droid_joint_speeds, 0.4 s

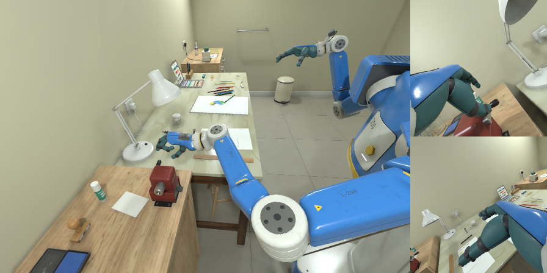R joints 0 45 62 129 -95 88 -116, 405 -424 345, 53 74 -42, 83 -56 4, 96, tips 15 -12 123, 21 106 124, 4 106 125. L joints 59 43 -59 91 -1 -71 88, 762 168 145, 60 12 -79, -74 -28 -61, 32, tips 15 -15 124, 15 -79 126, 6 -44 74. Torso joints 566. Base. Camera 397 600 598, 34 -74 -58, -92 -39 -5

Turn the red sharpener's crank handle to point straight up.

[0.00, 0.00, 0.00, 0.00, 0.00, 0.00, 0.00, 0.00, 0.000, 0.000, 0.000, 0.000, 0.000, 0.000, 0.000, 0.000, 0.000, 0.01, -0.04, -0.06, -0.11, -0.07, 0.06, -0.07, 0.67, 0.000, 0.000, 0.000, 0.000, 0.000, 0.000, 0.000, 0.000, 0.000, 0.000, 0.000, 0.000, 0.000]
